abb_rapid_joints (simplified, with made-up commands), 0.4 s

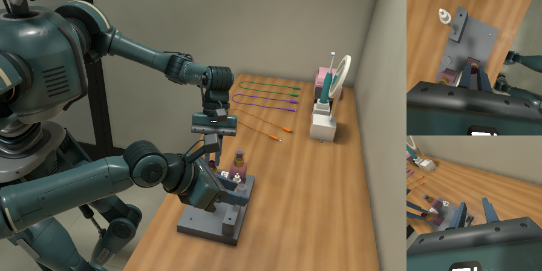R joints 68 62 -68 105 -107 38 8, 585 -217 208, 68 48 -56, 58 -82 1, 37. L joints 66 15 -61 84 -108 90 -25, 501 -16 128, 3 -34 -94, -100 -7 0, 15. Torso joints 364. Base. Camera 625 -741 662, -17 83 -53, 98 21 2
T_ROB_R: MoveAbsJ [67.7,62.1,-68.4,104.7,-106.6,38.3,8.0], v10, fine, tool0;
T_ROB_R: g_MoveTo 36.9;
T_ROB_L: MoveAbsJ [65.6,15.0,-61.3,84.2,-108.3,89.7,-25.5], v10, fine, tool0;
T_ROB_L: g_MoveTo 15.0;
Set_torso [364.4];
Set_base [0.0,0.0,0.0];

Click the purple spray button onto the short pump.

T_ROB_L: MoveAbsJ [65.5,15.0,-61.4,84.2,-108.4,89.6,-25.5], v10, fine, tool0;
T_ROB_L: g_MoveTo 30.0;
Set_base [-0.1,-0.1,0.0];
